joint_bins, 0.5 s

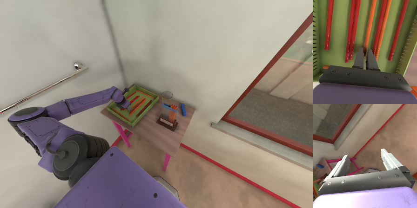R joints 137 136 88 141 43 124 -7, 298 -479 293, 58 -6 -81, -46 -84 -27, 94. L joints 108 106 54 112 56 68 -8, 402 507 29, 29 0 -96, 0 -100 1, 13. Torso joints 772. Base. Head 35 49. Camera 114 45 657, 54 38 -75, 57 -82 0

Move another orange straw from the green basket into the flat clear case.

128 128 128 128 128 128 128 255 128 127 126 127 128 125 130 35 128 128 128 128 128 128
